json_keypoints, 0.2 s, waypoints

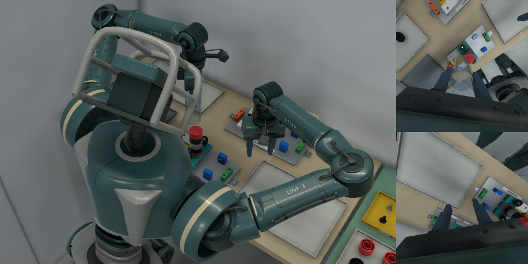R 379 -87 164, -1 0 -100, -78 62 0, 49. L 331 135 254, 1 1 -100, -69 -73 -1, 47. Base. Camera -390 -606 1192, 49 49 -72, 71 -70 1
{"right": {"points": [379.6, -86.9, 283.8, 405.9, -108.8, 163.7, 351.9, -65.9, 163.9]}, "left": {"points": [329.9, 134.1, 373.5, 308.0, 110.5, 253.2, 354.1, 159.0, 253.9]}, "base": [0.0, 0.0, 0.000]}

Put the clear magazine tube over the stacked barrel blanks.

{"right": {"points": [379.6, -86.5, 283.8, 406.1, -108.8, 163.8, 351.9, -66.0, 163.8]}, "left": {"points": [320.9, 112.6, 369.6, 298.0, 93.3, 249.5, 344.2, 132.2, 249.6]}, "base": [0.4, 0.6, 0.000]}
